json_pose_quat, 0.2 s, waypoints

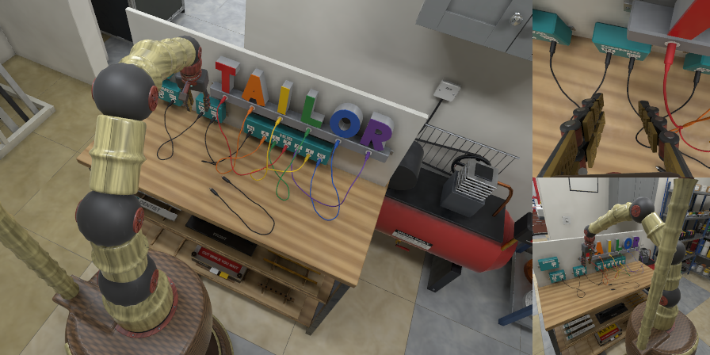R 661 191 218, 23 6 -97, 25 -97 -1, 46. Base. Camera -144 -344 1164, 55 17 -82, 41 -91 9
{"arm": {"position": [0.661, 0.191, 0.218], "rotation": [0.018, -0.985, -0.123, -0.119], "gripper": 0.046}, "base": [0.000, 0.000, 0.000]}

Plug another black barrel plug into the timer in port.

{"arm": {"position": [0.624, 0.157, 0.196], "rotation": [0.025, -0.969, -0.222, -0.108]}}
